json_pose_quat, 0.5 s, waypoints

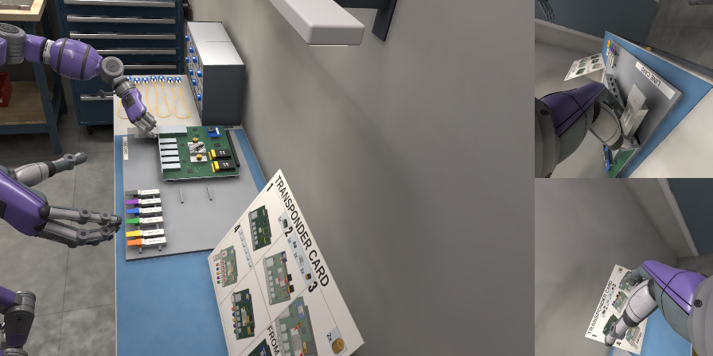R 421 -356 414, 86 43 -27, 35 -89 -30, 96, tips 15 -12 123, 21 106 124, 4 106 125, -13 107 122. L 531 376 44, 64 -2 -77, 2 100 -1, 31, tips 15 -15 124, 15 -79 125, 7 -44 74, -10 -40 66. Base. Camera 487 -845 815, 28 74 -61, 96 -27 11
{"right": {"position": [0.421, -0.356, 0.414], "rotation": [0.231, -0.794, -0.055, -0.560], "gripper": 0.096, "thumb": [0.015, -0.012, 0.123], "index": [0.021, 0.106, 0.124], "middle": [0.004, 0.106, 0.125], "ring": [-0.013, 0.107, 0.122]}, "left": {"position": [0.531, 0.376, 0.044], "rotation": [0.338, 0.008, 0.941, -0.010], "gripper": 0.031, "thumb": [0.015, -0.015, 0.124], "index": [0.015, -0.079, 0.125], "middle": [0.007, -0.044, 0.074], "ring": [-0.010, -0.040, 0.066]}, "base": [0.000, 0.000, 0.000]}

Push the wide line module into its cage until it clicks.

{"right": {"position": [0.421, -0.356, 0.413]}, "left": {"position": [0.531, 0.376, 0.074], "rotation": [0.341, 0.010, 0.940, -0.004], "gripper": 0.030, "thumb": [0.015, -0.016, 0.124], "middle": [0.007, -0.044, 0.073]}}
